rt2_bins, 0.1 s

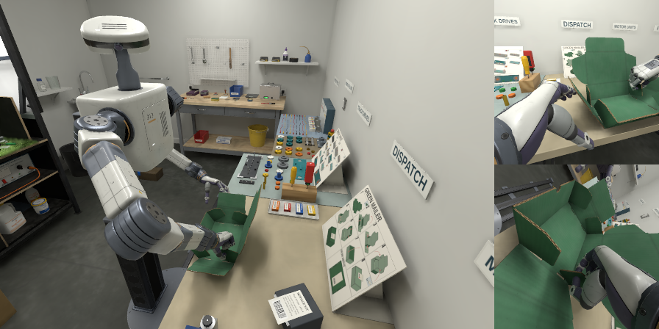R 403 -121 43, 38 -1 -93, 1 100 -1, 0, tips 17 36 105, 19 50 107, 6 46 61, -10 44 55, -22 42 51. L 273 183 83, 36 -65 -67, -91 -8 -41, 96, tips 15 11 123, 21 -104 125, 4 -105 125, -13 -105 122, -28 -103 102. Base. Camera 592 -765 812, -15 87 -47, 98 17 1

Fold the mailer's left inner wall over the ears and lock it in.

0 128 128 128 128 128 128 255 128 128 128 128 128 128 128 128 128 128 128 128 128 128 128 128 119 130 138 122 130 0 128 128 128 128 128 128 128 128 128 128 128 128 128 128 128 128 128 128
